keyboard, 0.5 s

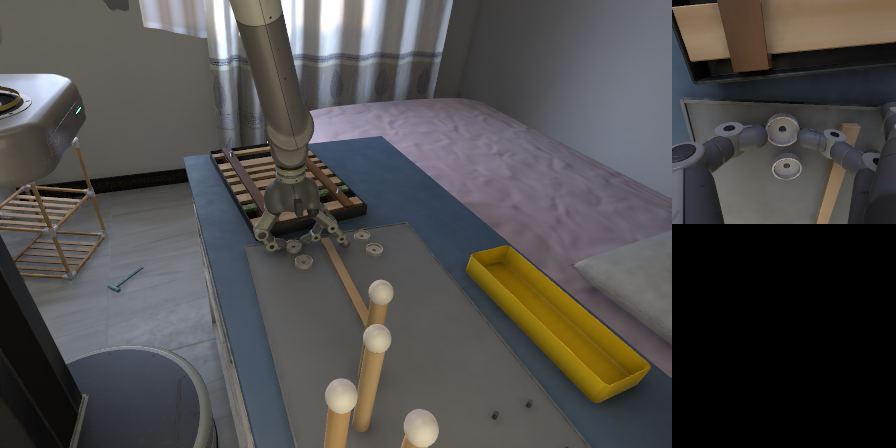R -55 570 720, 5 100 2, 94 -5 33, 30, tips 0 -29 158, 30 110 168, 0 24 160, -30 111 168. Base. Camera 1366, 4 57 82, 100 -7 0

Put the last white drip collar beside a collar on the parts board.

> z6 thumb 0 -6 1 middle 0 6 1
